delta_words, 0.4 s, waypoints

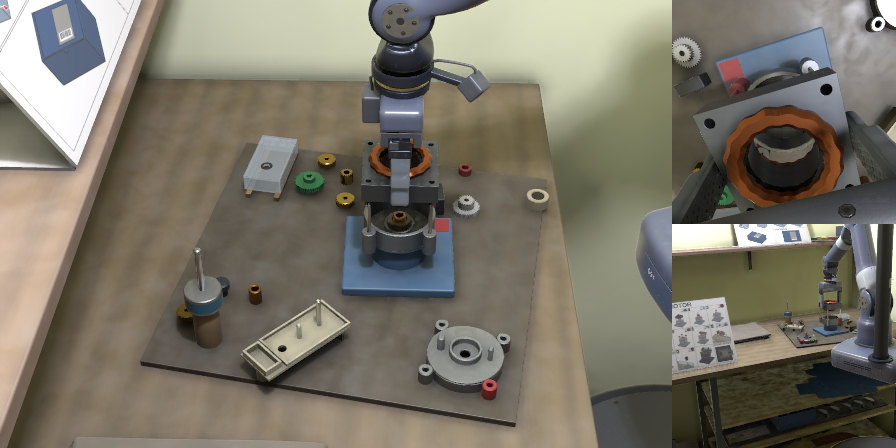R 62 786 1008, 0 100 0, -6 0 -100, 90. Camera 942, -1 65 76, 100 2 0

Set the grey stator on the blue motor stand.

R down 8 close 10
